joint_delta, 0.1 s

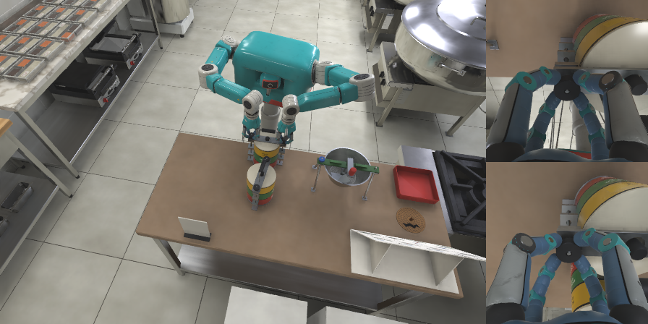R joints 98 14 -69 70 95 -96 15, 449 51 198, 0 0 -100, 49 87 0, 25, tips 0 -17 123, 19 0 124, 0 21 123, -18 0 123. L joints 111 64 -99 114 -69 73 35, 411 206 197, 1 0 -100, 87 -49 1, 23, tips 0 18 124, 18 0 124, 0 -18 124, -18 0 123. Torso joints 504. Base. Camera 1275 384 1201, -53 -24 -81, -42 91 0

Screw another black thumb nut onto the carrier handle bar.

R499501501503496502741484t500503499i494500498m500494498r506500498 L476500534501485522272484t500495498i494500498m500506498r505500498 B500500500
